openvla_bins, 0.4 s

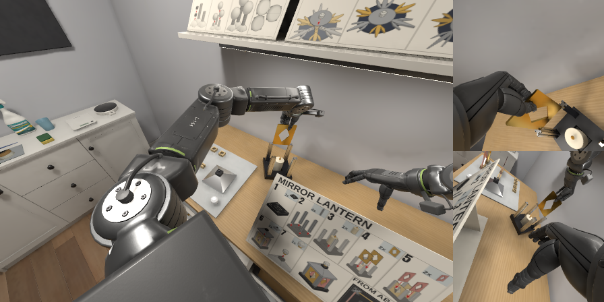R 412 129 458, 0 73 69, -45 -61 65, 81, tips 13 -10 103, 18 89 104, 3 90 105, -11 90 102, -24 88 86. L 287 -108 687, 1 71 70, -28 67 -68, 0, tips 12 -34 105, 17 -47 105, 3 -45 105, -11 -44 102, -23 -42 92. Base. Head 52 44. Camera 652, 0 -72 -69

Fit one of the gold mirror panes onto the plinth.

128 128 128 128 128 128 255 128 128 128 128 128 128 128 128 128 128 128 128 128 128 128 128 135 134 128 128 128 1 128 128 128 128 128 128 128 128 128 128 128 128 128 128 128 128 128 128 128 128
